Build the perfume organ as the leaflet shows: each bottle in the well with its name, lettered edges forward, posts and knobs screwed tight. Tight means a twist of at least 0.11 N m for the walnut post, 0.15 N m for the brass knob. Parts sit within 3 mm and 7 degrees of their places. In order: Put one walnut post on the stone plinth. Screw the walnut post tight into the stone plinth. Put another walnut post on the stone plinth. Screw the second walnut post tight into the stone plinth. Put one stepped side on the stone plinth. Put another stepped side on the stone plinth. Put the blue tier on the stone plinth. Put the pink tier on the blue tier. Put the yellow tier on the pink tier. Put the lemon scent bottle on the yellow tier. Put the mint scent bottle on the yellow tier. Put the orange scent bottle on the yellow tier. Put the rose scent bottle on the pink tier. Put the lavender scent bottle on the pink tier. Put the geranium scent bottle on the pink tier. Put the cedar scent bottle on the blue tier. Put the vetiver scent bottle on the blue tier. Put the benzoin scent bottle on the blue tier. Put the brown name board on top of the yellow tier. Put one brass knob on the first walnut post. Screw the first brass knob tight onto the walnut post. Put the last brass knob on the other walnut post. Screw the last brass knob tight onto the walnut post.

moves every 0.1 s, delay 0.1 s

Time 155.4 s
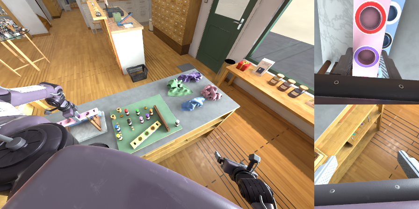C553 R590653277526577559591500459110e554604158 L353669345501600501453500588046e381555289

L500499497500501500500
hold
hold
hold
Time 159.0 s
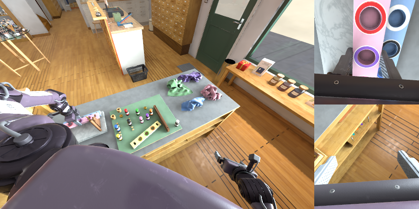C553 R590653277526577559591500459110e554605158 L352678342500600500457500590047e383557294

hold
L501496498
L502487498
L504478498501500500503
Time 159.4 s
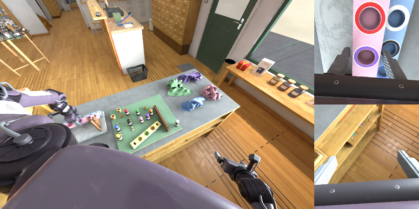C553 R590653277526577559591500459110e554604157 L352677342500600500457500590058e383556293

L511472501501499500500
L520470505500498500500
L532472509499497500500
L542476510499496500500
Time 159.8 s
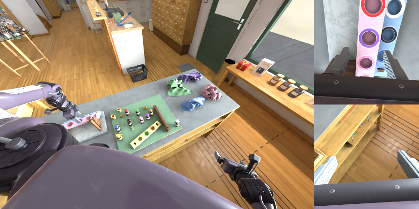C553 R590653277526577559591500459110e554604158 L359665344500600501455499589061e379554285

L548480510500495500500
L550485508500495500500
L551489504500495499500
L552493501500495499500
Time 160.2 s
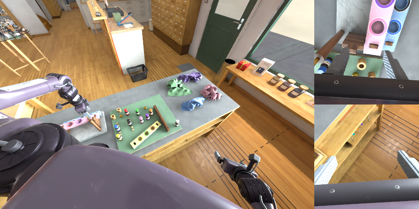C553 R590653277526577559591500459110e554605158 L380657349500600501449499586061e377553283

L552497497500496500500
L552501495500496500500
L552505492500496499500
L551507489500496499500
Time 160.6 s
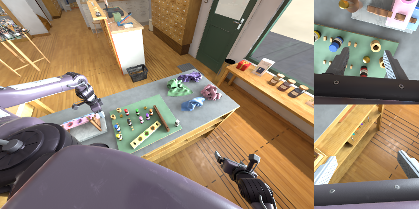C553 R590653277526577559591500459110e554604158 L403657348500600501443499582061e379553286

L550509487500496500500
L550510486500497500500
L550512484500497500500
L549512484500497500500
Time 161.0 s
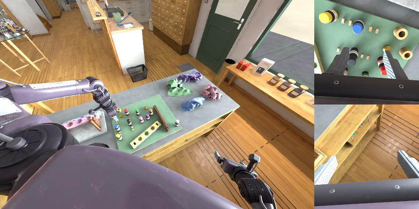C553 R590653277526577559591500459110e554604157 L425661343500600501439499579061e382554293

L548513484500497500500
L548513484500497499500e522507528
L548513483500498499500e526508529
L548512484500498500500e529511529
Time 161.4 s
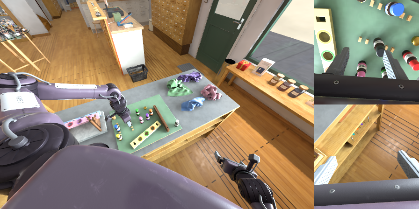C553 R590653277526577559591500459110e554604157 L446668336500600500435500576061e390557304

L548513483500497500500e532513528
L546513484500497500500e534513526
L539511485500498500500
L532509488
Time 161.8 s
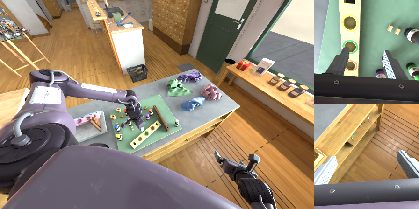C553 R590653277526577559591500459110e553604157 L467674329500600500432500573061e404563317

L523506491500499499500
L515504493
hold
L501500499
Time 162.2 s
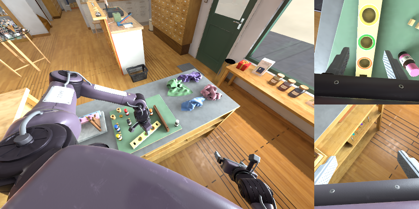C553 R590653277526577559591500459110e553604157 L476676326500600500431500573061e412567322

hold
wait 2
L500500499
L500508500500499501500
L501516501
